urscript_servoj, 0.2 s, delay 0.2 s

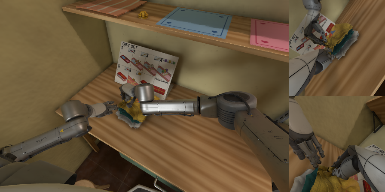R joints 70 9 -94 80 18 -31 68, 584 274 97, 13 23 -96, 50 82 26, 0, tips 17 40 135, 27 54 136, 7 57 137, -11 51 132. L joints -10 56 -25 132 20 -61 17, 440 364 53, 6 22 -97, -89 46 5, 36, tips 30 -105 101, 29 -154 105, 4 -159 118, -19 -156 105. Torso joints 800. Base. Head 16 49. Camera 130 25 696, 63 18 -75, 28 -96 0
servoj([1.2169, 0.1608, -1.6420, 1.3990, 0.3193, -0.5372, 1.1852]) # right
rq_move(255) # right
set_thumb([0.017, 0.040, 0.135]) # right
set_index([0.027, 0.054, 0.136]) # right
set_middle([0.007, 0.057, 0.137]) # right
set_ring([-0.011, 0.051, 0.132]) # right
servoj([-0.1757, 0.9727, -0.4302, 2.2997, 0.3483, -1.0586, 0.3052]) # left
rq_move(166) # left
set_thumb([0.030, -0.105, 0.101]) # left
set_index([0.029, -0.154, 0.105]) # left
set_middle([0.004, -0.159, 0.118]) # left
set_ring([-0.019, -0.156, 0.105]) # left
set_torso([0.800])
set_base([0.000, 0.000, 0.0000])
set_head([0.2796, 0.8486])

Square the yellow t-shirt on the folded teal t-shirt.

servoj([1.3072, 0.0860, -1.7177, 1.3325, 0.5145, -0.5531, 1.1436]) # right
set_thumb([0.022, 0.080, 0.116]) # right
set_index([0.019, 0.032, 0.125]) # right
set_middle([0.005, 0.044, 0.130]) # right
servoj([-0.2870, 1.1871, -0.3338, 2.2931, 0.5900, -0.8246, 0.1605]) # left
set_thumb([0.030, -0.104, 0.101]) # left
set_index([0.029, -0.155, 0.105]) # left
set_middle([0.004, -0.162, 0.114]) # left
set_ring([-0.019, -0.156, 0.106]) # left
set_base([0.000, 0.000, 0.0004])
set_head([0.2806, 0.8485])
